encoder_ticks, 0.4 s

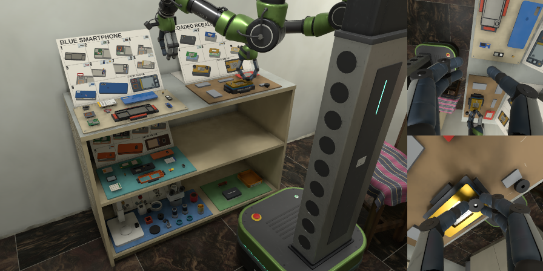R joints -21 4 77 23 -51 139, 486 -36 823, -4 -4 -100, -63 -78 6, 17, tips 0 -18 145, 12 15 146, -12 16 146. L joints 31 -3 116 20 -79 151, 452 401 1014, -1 0 -100, 100 -1 -1, 39, tips 0 28 145, 12 -28 147, -12 -28 146. Torso joints 772. Base. Camera -633 920 1365, 73 -45 -52, -53 -85 0
1814,2091,2924,2315,1472,3634,17,0,-18,145,12,15,146,-12,16,146,2400,2019,3367,2275,1153,3763,39,0,28,145,12,-28,147,-12,-28,146,772,0,0,2048

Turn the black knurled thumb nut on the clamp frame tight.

1796,2076,2942,2222,1528,3807,2,0,-6,141,12,10,144,-12,8,144,2401,2019,3367,2275,1153,3762,39,0,28,145,12,-27,147,-12,-28,146,772,0,0,2048
